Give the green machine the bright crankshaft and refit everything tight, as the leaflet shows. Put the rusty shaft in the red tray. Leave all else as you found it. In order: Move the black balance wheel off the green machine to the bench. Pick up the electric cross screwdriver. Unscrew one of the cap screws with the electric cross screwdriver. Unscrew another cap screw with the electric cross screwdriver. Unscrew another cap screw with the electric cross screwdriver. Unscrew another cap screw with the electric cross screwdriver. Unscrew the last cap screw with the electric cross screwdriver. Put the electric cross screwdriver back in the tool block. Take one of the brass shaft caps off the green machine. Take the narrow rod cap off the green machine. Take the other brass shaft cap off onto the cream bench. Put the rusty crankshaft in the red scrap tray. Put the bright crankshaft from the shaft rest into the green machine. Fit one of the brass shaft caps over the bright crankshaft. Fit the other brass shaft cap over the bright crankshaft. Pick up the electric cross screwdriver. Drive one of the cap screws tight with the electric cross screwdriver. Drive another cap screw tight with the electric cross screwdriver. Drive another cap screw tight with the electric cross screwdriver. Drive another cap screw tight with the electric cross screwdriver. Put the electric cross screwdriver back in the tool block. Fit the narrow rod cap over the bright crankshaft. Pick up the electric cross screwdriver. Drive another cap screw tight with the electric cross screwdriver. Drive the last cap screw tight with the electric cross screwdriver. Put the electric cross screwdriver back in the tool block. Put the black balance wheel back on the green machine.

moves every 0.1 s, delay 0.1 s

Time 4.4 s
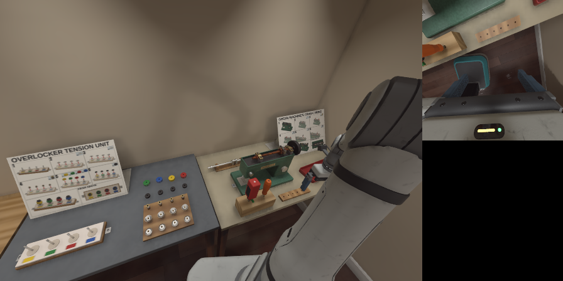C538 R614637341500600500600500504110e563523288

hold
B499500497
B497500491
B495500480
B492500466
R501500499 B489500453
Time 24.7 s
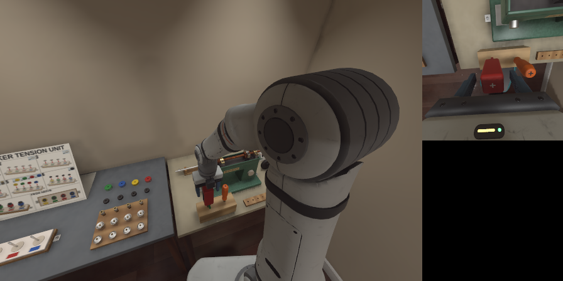C538 R500645341500600500595500532074e528519283

R500524500
R500515500
hold
hold
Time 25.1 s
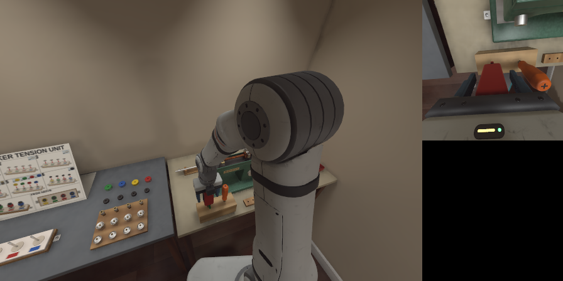C538 R500655341500600500595500532074e525522291

R500499500500500501460
R500499500500500501460
R501500500500500500460
R501500500500500500465
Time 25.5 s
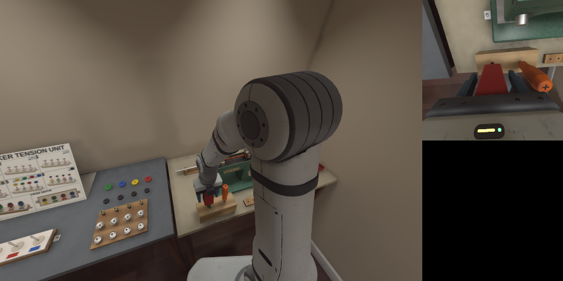C538 R499655341499600500595501532060e525522290

R500500500
hold
hold
hold
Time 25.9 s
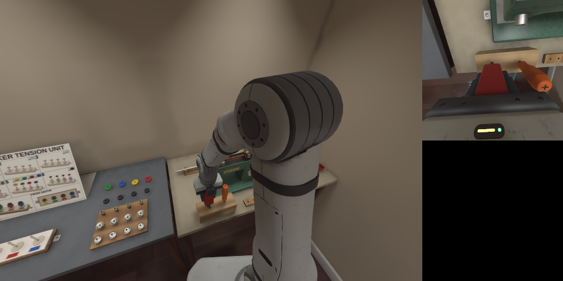C538 R500655341499600500595501532042e525522291

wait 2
R500490500
R500481500
R500472500
R500468500
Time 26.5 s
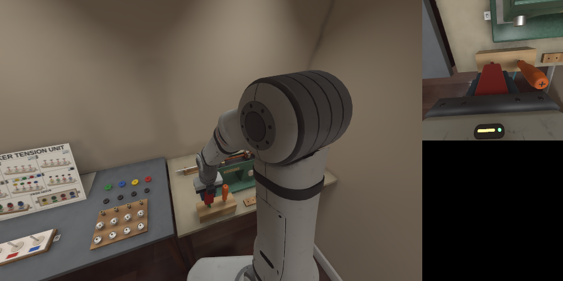C538 R500650341499600499595501532042e527520286

R500466500
R500465500
R501457503
R503447507
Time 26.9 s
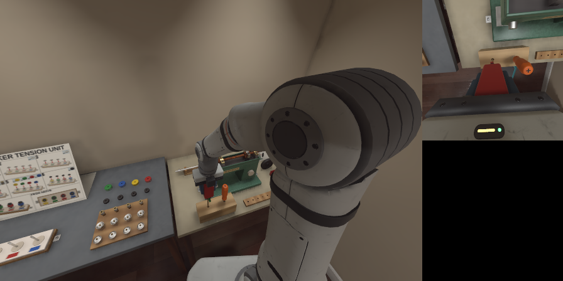C538 R500636341499600500595501532042e532518276

R508441516
R513441526
R517447538500500499500
R521454547
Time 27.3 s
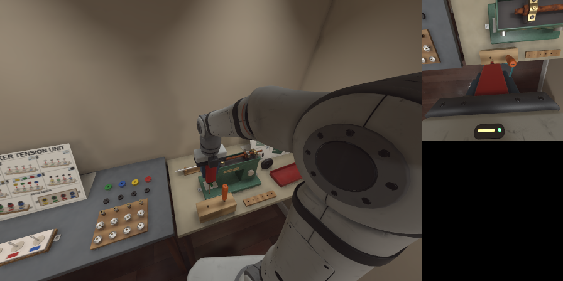C538 R503613349499600500595501532042e536517271

R523461553
R525466554
R523472550
R520478543
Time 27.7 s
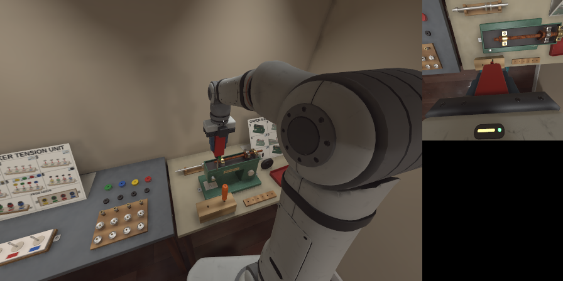C538 R513598370500600499595501532042e534519283

R513493529
R507506516
R502509505
hold
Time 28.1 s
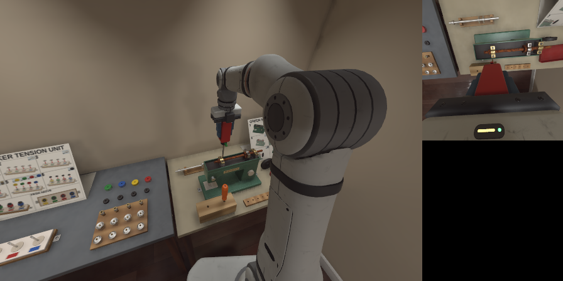C538 R518596381500600499595500532042e534521291

R500499500
hold
R500499500
R500502500
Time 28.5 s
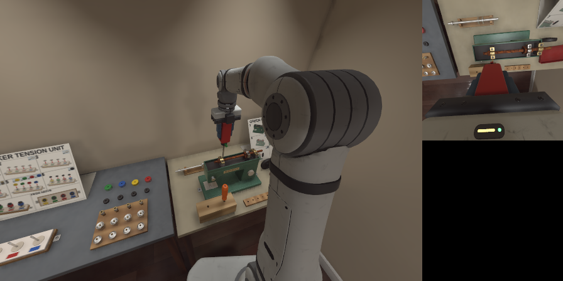C538 R518597381500600500595500532042e534521291

R500504500
R500505500
R500505499
R500504499501500500500
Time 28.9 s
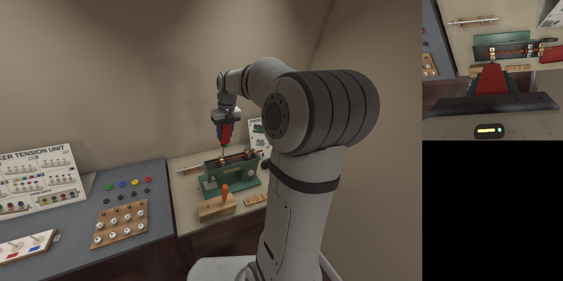C538 R518599381500600500595500532042e534521291

R500504500
R500504500
R500504500
R500504500
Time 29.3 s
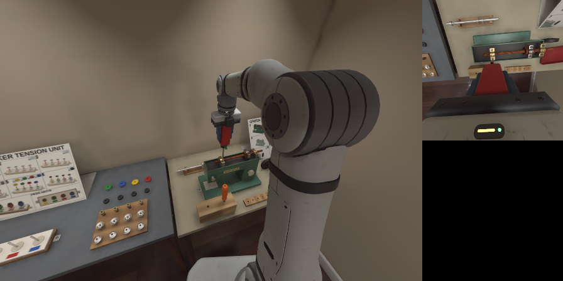C538 R518601381500600500595500532042e534521291

R500504500
R500504499
R500504499
R500498500
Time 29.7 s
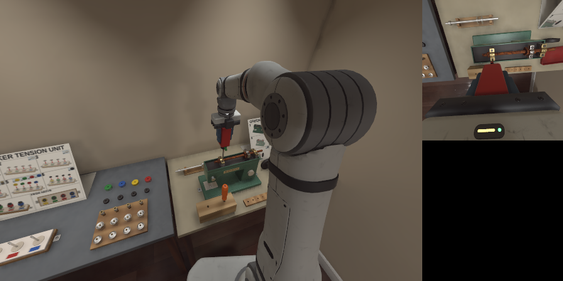C538 R518603381500600500595500532042e533521292

hold
hold
hold
hold
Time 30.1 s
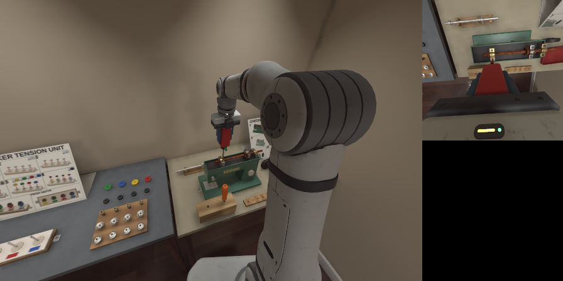C538 R518602381500600500595500532042e533521292

hold
R500500499
R500503499
R500506500
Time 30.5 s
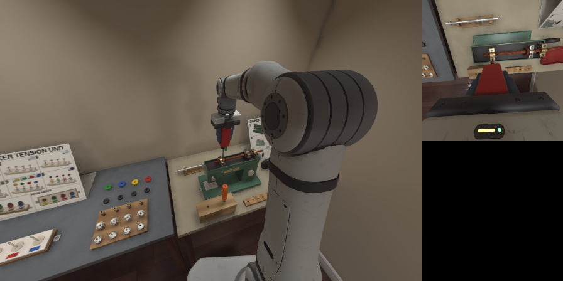C538 R518603381500600501595500532042e534521291

R500507500
R500508500
hold
R500507501
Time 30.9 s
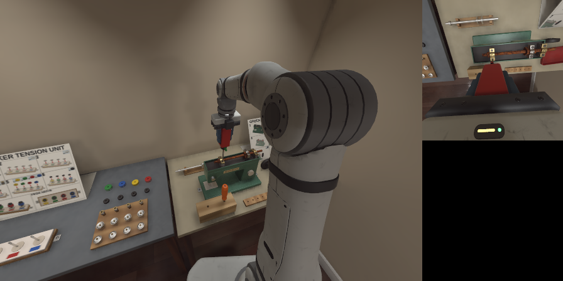C538 R518603381500600501595500532042e533521292

hold
hold
hold
hold
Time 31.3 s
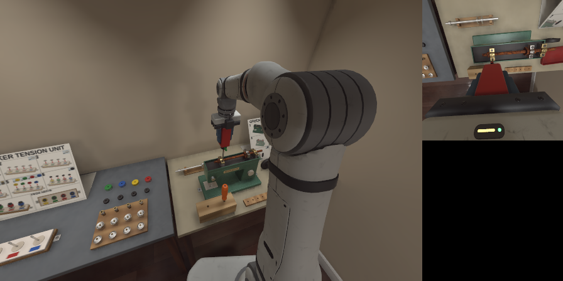C538 R518602381500600501595500532042e533521292

hold
hold
hold
hold
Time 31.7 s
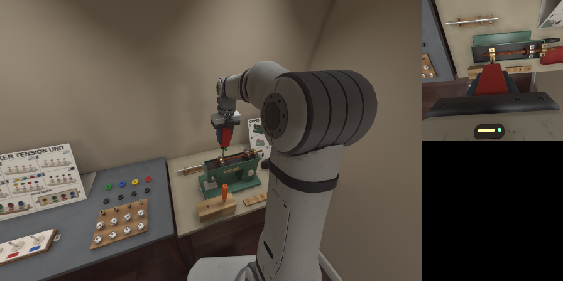C538 R518602381500600501595500532042e533521292

R500507501
hold
hold
R500507500
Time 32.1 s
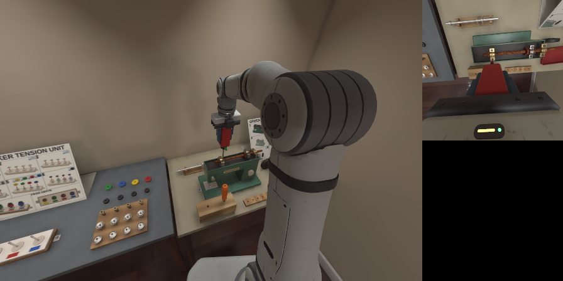C538 R518602381500600501595500532042e533521292

hold
hold
hold
hold
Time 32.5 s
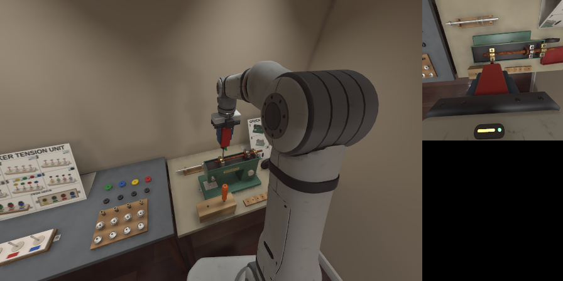C538 R518602381500600501595500532042e534521292

R500507501
hold
hold
hold
